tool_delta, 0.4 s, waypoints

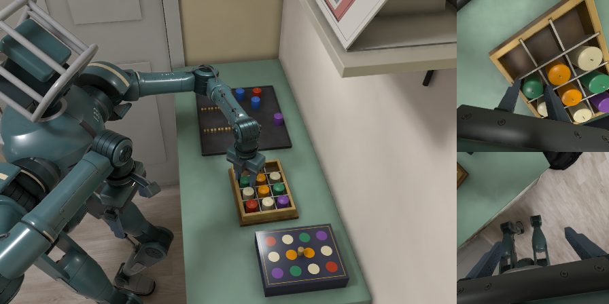R -232 772 566, 0 100 0, -30 0 -95, 110. L 40 990 848, 0 100 0, 81 0 -58, 43. Base. Camera 1865, -1 71 70, 100 1 0

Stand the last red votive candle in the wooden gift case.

R500500500 L501499485500500500500 B500500500
